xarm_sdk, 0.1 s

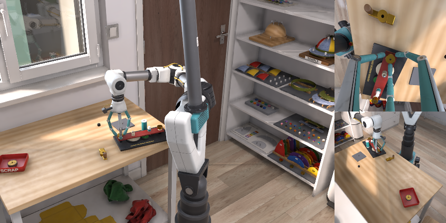R 481 -200 836, 0 0 -100, 58 -81 0, 35, tips 0 -24 200, 21 12 200, -21 12 200. Base. Camera -378 1152 1854, 35 -80 -49, -91 -41 1
arm.set_servo_cartesian([481.0, -200.3, 835.9, -179.8, 0.1, 35.8])
arm.set_gripper_position(172)
arm.move_thumb(0.0, -24.3, 199.6)
arm.move_index(21.0, 12.2, 199.9)
arm.move_middle(-20.7, 11.8, 199.6)
base.move(0.0, 0.0, 0.0)

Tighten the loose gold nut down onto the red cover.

arm.set_servo_cartesian([481.1, -199.4, 835.6, -179.7, 0.1, 71.0])
arm.set_gripper_position(171)
arm.move_thumb(0.0, -23.6, 199.5)
arm.move_index(21.2, 12.2, 199.8)
arm.move_middle(-20.0, 11.5, 199.5)
base.move(0.0, -0.2, 0.0)
